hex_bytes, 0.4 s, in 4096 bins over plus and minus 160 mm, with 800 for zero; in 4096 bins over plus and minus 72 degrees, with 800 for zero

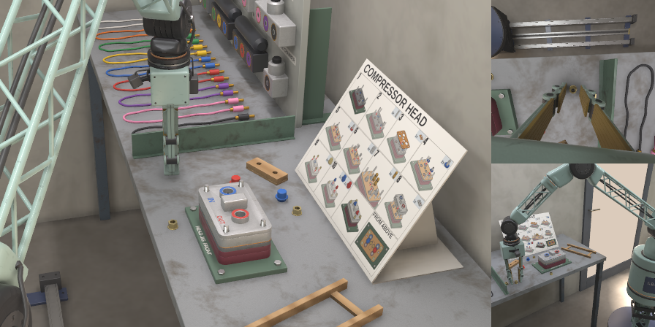R -145 902 1558, 0 100 0, -11 0 99, 37. Base. Camera 930, 1 50 86, 100 -3 0

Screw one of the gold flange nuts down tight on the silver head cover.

7FF801806800800800EBE800800800
